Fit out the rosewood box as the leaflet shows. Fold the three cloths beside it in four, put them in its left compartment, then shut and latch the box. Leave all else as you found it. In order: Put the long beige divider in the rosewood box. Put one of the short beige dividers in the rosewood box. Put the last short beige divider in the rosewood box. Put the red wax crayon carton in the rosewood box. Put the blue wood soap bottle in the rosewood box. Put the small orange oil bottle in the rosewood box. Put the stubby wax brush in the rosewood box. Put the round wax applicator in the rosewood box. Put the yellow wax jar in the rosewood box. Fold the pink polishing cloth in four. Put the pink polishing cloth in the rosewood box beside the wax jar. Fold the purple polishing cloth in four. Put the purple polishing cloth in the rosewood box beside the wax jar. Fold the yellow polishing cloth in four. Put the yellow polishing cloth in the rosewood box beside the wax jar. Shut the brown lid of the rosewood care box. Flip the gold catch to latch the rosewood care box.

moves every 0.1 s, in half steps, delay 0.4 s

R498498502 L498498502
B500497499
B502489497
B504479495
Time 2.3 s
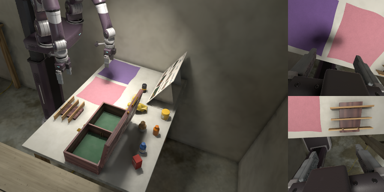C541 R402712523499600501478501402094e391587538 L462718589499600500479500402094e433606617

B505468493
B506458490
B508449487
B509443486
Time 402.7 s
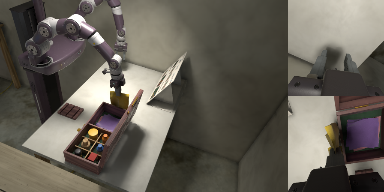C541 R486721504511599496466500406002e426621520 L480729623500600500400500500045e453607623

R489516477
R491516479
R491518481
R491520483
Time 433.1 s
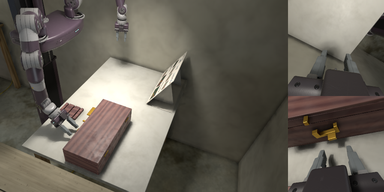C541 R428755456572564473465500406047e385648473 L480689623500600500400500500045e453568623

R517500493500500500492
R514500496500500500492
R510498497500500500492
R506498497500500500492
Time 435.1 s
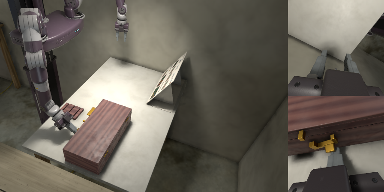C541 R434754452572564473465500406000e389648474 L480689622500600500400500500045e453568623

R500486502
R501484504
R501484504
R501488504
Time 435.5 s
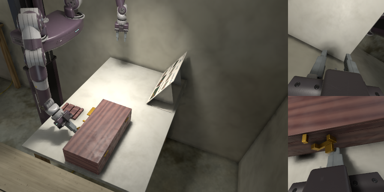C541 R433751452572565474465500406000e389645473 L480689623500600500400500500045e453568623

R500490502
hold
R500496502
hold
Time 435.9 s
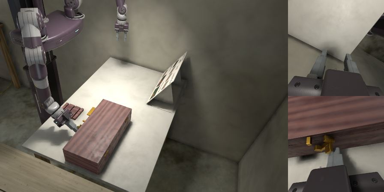C541 R434748453572564473465500406000e390642473 L480689623500600500400500500045e453568623

hold
R499496504
R499494504
R501490506
R501488508
R501488510
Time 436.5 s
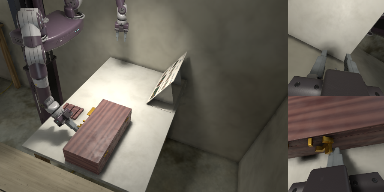C541 R434748453572564473465500406000e390641473 L480689622500600500400500501045e453568623

R501488510
R501488510
R501490508
R503490508
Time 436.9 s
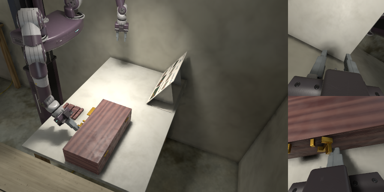C541 R434746454572564473465500406000e390640473 L480689622500600500400500500045e453568623

R503490510
R503492510
R501494508
R501494508
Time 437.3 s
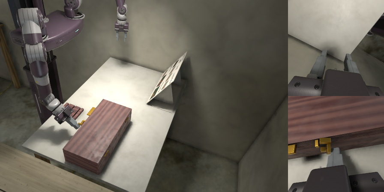C541 R435745455572564473465500406000e391638473 L480689623500600500400500500045e453568623

hold
R501496506
hold
hold
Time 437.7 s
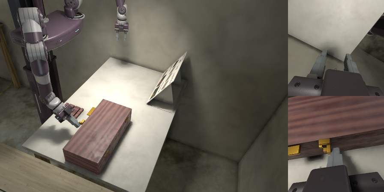C541 R435743457572564473465500406000e392637474 L480689623500600500400500500045e453568623

hold
hold
R499498504
hold
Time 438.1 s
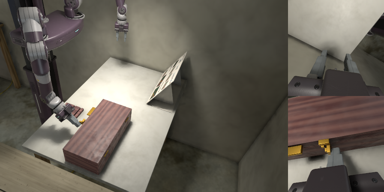C541 R435743457572564473465500406000e393636474 L480689623500600500400500500045e453568623

hold
R501498504
R501498506
hold
hold
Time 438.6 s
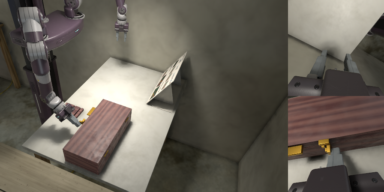C541 R436743458572564473465500406000e393636474 L480689623500600500400500500045e453568623

hold
R499498504
hold
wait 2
R496498501
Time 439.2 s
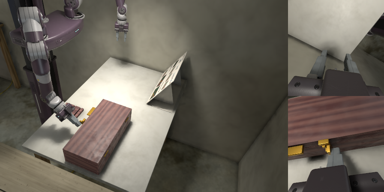C541 R436743458572564473465500406000e393636475 L480689622500600500400500501045e453568623

R494498499
R493496495
R491494493
R489494496
R482492503
R477490508
R473488510
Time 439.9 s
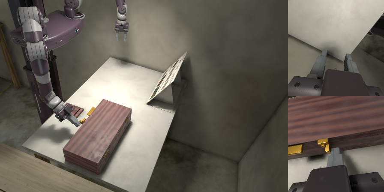C541 R435742457572564474465500406000e392636474 L480689623500600500400500500045e453568623

R473486510
R475488510
R483492507
R490496503
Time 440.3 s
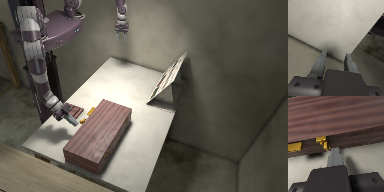C541 R432741457572564474465501406000e389635473 L480689623500600500400500500045e453568623

hold
hold
hold
R495492505500500502540
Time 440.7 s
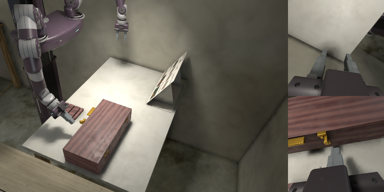C541 R427739459572564473465500406000e385633472 L480689623500600500400500500045e453568623

R487484510501500504540
R480474517503500508540
R475466522504500512540
R473462522504500514540
R473464522506500511515
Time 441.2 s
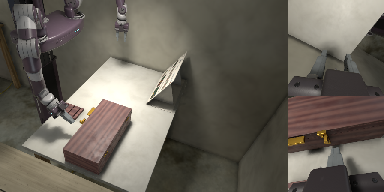C541 R426739459572565474465500406009e385632472 L480689623500600500400500501045e453568623

R478472517503500510500
R484480513503500506500
hold
R496496503
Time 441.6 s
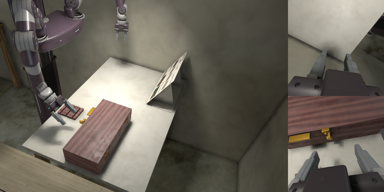C541 R422732463566570475465500406089e384623473 L480689623500600500400500500045e453568623

hold
R498498502
hold
hold
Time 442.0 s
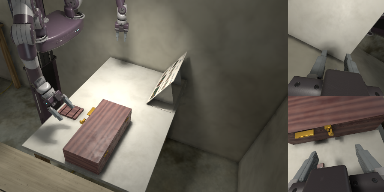C541 R419728466563574476465500406094e383617473 L480689623500600500400500500045e453568623

hold
hold
hold
hold
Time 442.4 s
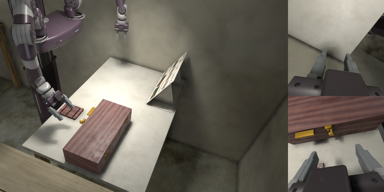C541 R418728466563574477465500406094e383617473 L480689623500600500400500501045e453568623

hold
hold
hold
hold
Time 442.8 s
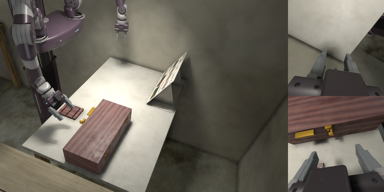C541 R418728466563574477465500406094e383617473 L480689623500600500400500500045e453568623

done
